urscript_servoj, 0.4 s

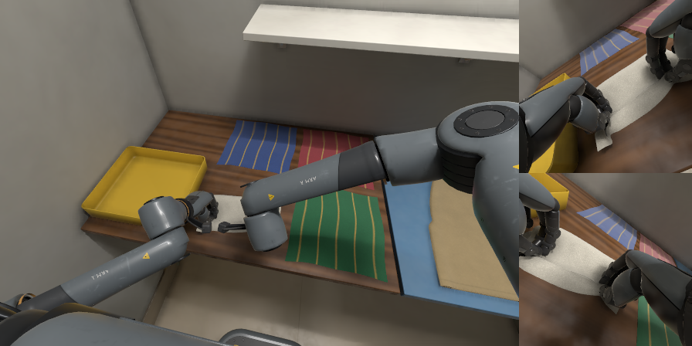R joints 89 22 -106 101 -139 64 -59, 434 82 14, 1 11 -99, 100 2 1, 0, tips 18 44 119, 25 58 123, 6 57 121, -13 41 58. L joints -16 53 -31 129 6 -53 58, 425 221 13, 2 -13 -99, -100 -3 -2, 0, tips 17 -47 119, 24 -55 123, 6 -57 120, -13 -41 57. Torso joints 677. Base. Head 11 50. Camera 123 15 628, 63 13 -77, 20 -98 0
servoj([1.5552, 0.3770, -1.8495, 1.7565, -2.4326, 1.1220, -1.0362]) # right
rq_move(255) # right
set_thumb([0.018, 0.044, 0.119]) # right
set_index([0.025, 0.058, 0.123]) # right
set_middle([0.006, 0.057, 0.121]) # right
set_ring([-0.013, 0.041, 0.058]) # right
servoj([-0.2733, 0.9272, -0.5344, 2.2576, 0.1048, -0.9327, 1.0158]) # left
rq_move(255) # left
set_thumb([0.017, -0.047, 0.119]) # left
set_index([0.024, -0.055, 0.123]) # left
set_middle([0.006, -0.057, 0.120]) # left
set_ring([-0.013, -0.041, 0.057]) # left
set_torso([0.677])
set_base([0.000, 0.000, 0.0000])
set_head([0.1994, 0.8805])

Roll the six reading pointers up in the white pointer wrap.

servoj([1.5488, 0.3828, -1.8499, 1.7188, -2.3961, 1.0822, -1.0821]) # right
set_thumb([0.019, 0.056, 0.114]) # right
set_index([0.024, 0.047, 0.120]) # right
set_middle([0.006, 0.053, 0.120]) # right
set_ring([-0.013, 0.042, 0.057]) # right
servoj([-0.2401, 0.9300, -0.5420, 2.2376, 0.1472, -0.9533, 1.0034]) # left
set_thumb([0.019, -0.059, 0.114]) # left
set_index([0.023, -0.046, 0.120]) # left
set_middle([0.006, -0.053, 0.119]) # left
set_ring([-0.013, -0.042, 0.057]) # left
